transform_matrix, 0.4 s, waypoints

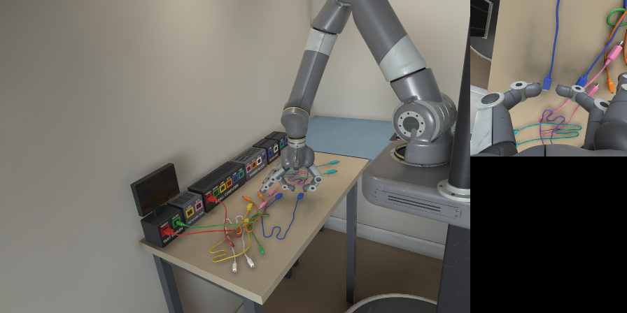R 428 30 36, 1 1 -100, 90 43 2, 25, tips 0 -25 158, 30 124 157, 0 23 160, -30 124 157. Base. Camera -143 940 653, 63 -67 -40, -76 -64 -13
matrix: -0.427 0.904 0.015 0.428 0.904 0.427 0.008 0.030 0.001 0.017 -1.000 0.036; gripper: 0.025; thumb: 0.000 -0.025 0.158; index: 0.030 0.124 0.157; middle: 0.000 0.023 0.160; ring: -0.030 0.124 0.157
base: 0.000 0.000 0.000

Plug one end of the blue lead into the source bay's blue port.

matrix: -0.413 0.910 0.015 0.428 0.911 0.413 0.008 0.029 0.001 0.017 -1.000 0.018; gripper: 0.026; thumb: 0.000 -0.026 0.158; index: 0.030 0.125 0.156; ring: -0.030 0.125 0.157
